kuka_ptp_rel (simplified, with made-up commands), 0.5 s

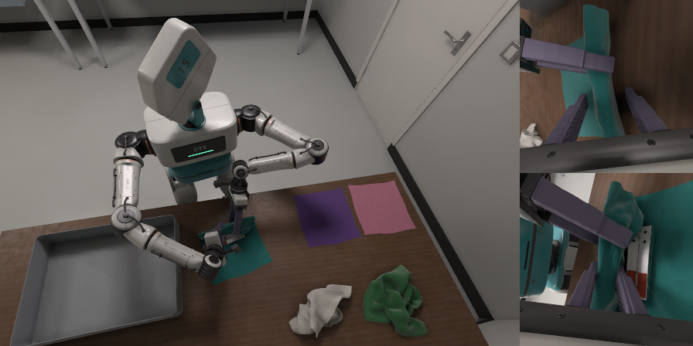R joints 94 12 -107 61 144 -94 -38, 400 -5 847, -66 29 -70, 73 -1 -69, 32. L joints 95 39 -99 139 52 -74 12, 404 49 848, 52 -28 -80, -84 1 -55, 68. Torso joints 248. Base. Camera 752 -38 1888, -46 23 -86, 35 93 6

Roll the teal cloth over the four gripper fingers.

R: PTP_REL {A1 -2.81, A2 -3.13, A3 0.24, A4 -7.93, A5 2.57, A6 -6.25, A7 -1.02}
R: GRIP(24.4)
L: PTP_REL {A1 -0.51, A2 -1.78, A3 -3.09, A4 2.99, A5 -9.32, A6 -3.41, A7 4.75}
SET_torso({t1 -1.0})
